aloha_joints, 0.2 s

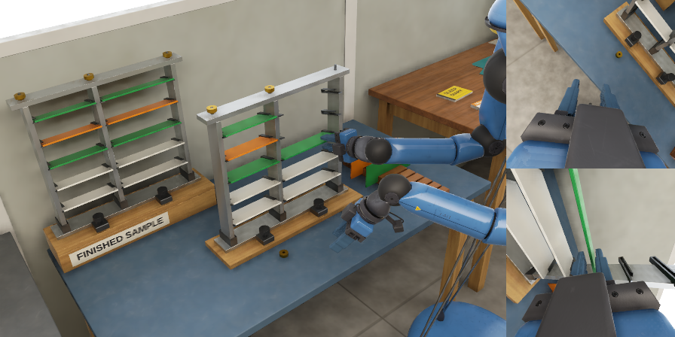R joints -30 -2 99 -69 -63 -16, 567 -151 266, 84 -48 -26, 22 -13 97, 20. L joints 3 -24 129 0 -69 7, 413 233 204, 59 3 -81, 15 -99 7, 42. Torso joints 679. Base. Camera 117 1239 1074, 39 -76 -52, -90 -42 -7
[0.050, -0.419, 2.257, -0.001, -1.209, 0.123, 0.45, -0.521, -0.029, 1.730, -1.207, -1.105, -0.282, 0.22, 0.679, 0.000, 0.000, 0.000]

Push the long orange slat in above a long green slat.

[0.049, -0.420, 2.257, -0.001, -1.209, 0.124, 0.45, -0.551, -0.076, 1.825, -1.130, -1.172, -0.350, 0.22, 0.679, 0.000, 0.000, 0.000]
